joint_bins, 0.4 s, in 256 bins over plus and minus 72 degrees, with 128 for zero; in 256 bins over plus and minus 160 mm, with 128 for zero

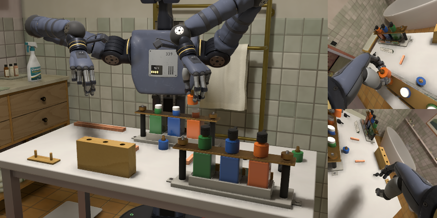R joints 135 64 -124 124 92 -53 29, 471 -210 1042, 0 0 -100, 86 51 0, 39, tips 15 20 124, 24 73 125, 6 74 126, -10 41 66, -22 39 60. L joints 140 25 -128 123 90 -78 124, 467 148 1031, 1 0 -100, -78 -62 -1, 27, tips 15 -26 124, 24 -69 125, 6 -68 124, -11 -43 56, -22 -42 51. Torso joints 643. Base. Camera 1655 211 1277, -96 -13 -24, -13 99 0

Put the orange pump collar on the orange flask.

128 128 128 128 128 128 128 103 128 128 128 128 128 128 128 128 128 128 128 128 128 128 128 126 119 126 122 147 116 160 34 128 128 128 128 128 128 128 128 128 128 128 128 128 128 128 129 128 128 128
